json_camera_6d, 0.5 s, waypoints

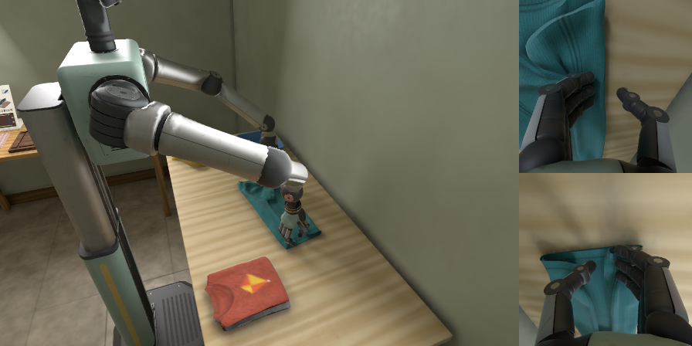R 139 247 1164, 12 79 60, -90 34 -27, 27, tips 0 -24 145, 23 22 147, 0 22 147, -23 22 147. L 88 37 1450, 20 76 62, 88 -42 22, 33, tips 0 26 145, 23 -25 146, 0 -25 146, -23 -25 147. Base. Camera 897, 0 -82 -57
{"right": {"position": [0.139, 0.247, 1.164], "rotation": [0.421, 0.508, -0.751, -0.899, 0.341, -0.274], "gripper": 0.027, "thumb": [0.000, -0.024, 0.145], "index": [0.023, 0.022, 0.147], "middle": [0.000, 0.022, 0.147], "ring": [-0.023, 0.022, 0.147]}, "left": {"position": [0.088, 0.037, 1.450], "rotation": [-0.423, -0.505, 0.752, 0.883, -0.415, 0.218], "gripper": 0.033, "thumb": [0.000, 0.026, 0.145], "index": [0.023, -0.025, 0.146], "middle": [0.000, -0.025, 0.146], "ring": [-0.023, -0.025, 0.147]}, "base": [0.000, 0.000, 0.000]}

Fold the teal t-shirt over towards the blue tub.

{"right": {"position": [0.161, 0.229, 1.158], "rotation": [0.452, 0.490, -0.746, -0.871, 0.425, -0.248], "gripper": 0.032, "thumb": [0.000, -0.025, 0.145], "index": [0.023, 0.023, 0.147], "middle": [0.000, 0.023, 0.147], "ring": [-0.023, 0.023, 0.147]}, "left": {"position": [0.093, 0.000, 1.428], "rotation": [-0.477, -0.471, 0.742, 0.848, -0.470, 0.247], "gripper": 0.039, "thumb": [0.000, 0.029, 0.145], "index": [0.023, -0.027, 0.146], "middle": [0.000, -0.026, 0.146], "ring": [-0.023, -0.026, 0.147]}, "base": [0.000, 0.000, 0.000]}
